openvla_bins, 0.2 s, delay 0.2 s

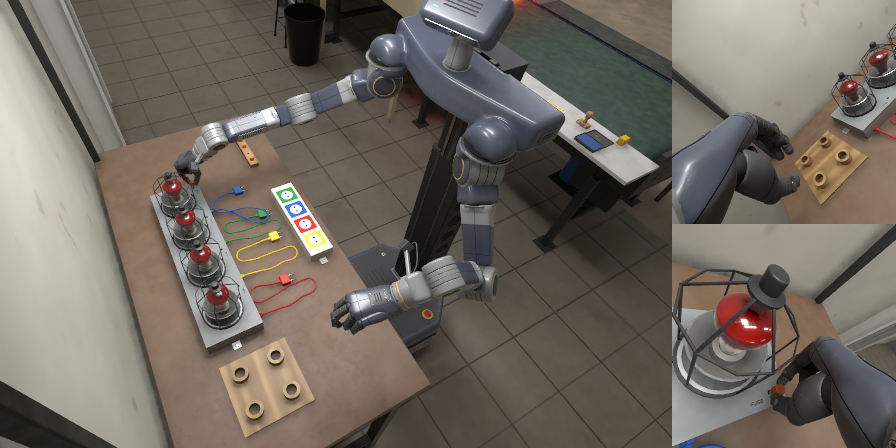R -493 -146 1408, -6 62 78, -97 -22 9, 3, tips 15 33 124, 16 57 125, 7 45 63, -10 43 56, -22 42 50. L 25 211 910, -39 62 68, 90 10 43, 25, tips 15 -27 125, 24 -66 125, 6 -67 125, -10 -40 66, -21 -39 59. Base. Camera 1117, 6 -62 -78

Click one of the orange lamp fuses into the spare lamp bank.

128 129 129 129 129 127 0 128 128 128 128 128 128 128 128 128 128 128 128 128 128 128 128 128 128 128 128 128 67 128 128 128 128 128 128 128 128 128 128 128 128 128 128 128 128 128 128
